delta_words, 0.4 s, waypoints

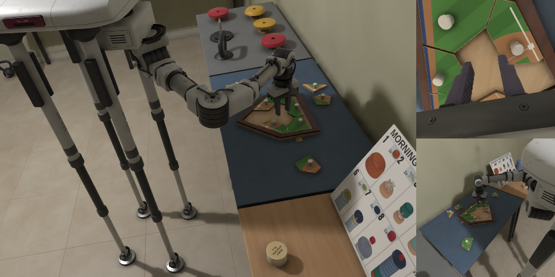R 170 859 1119, -1 100 0, -88 -1 -48, 34. Base. Camera 929, -9 65 75, 99 14 0

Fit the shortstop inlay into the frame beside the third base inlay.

R right 123 away 83 ccw 10 B500500500
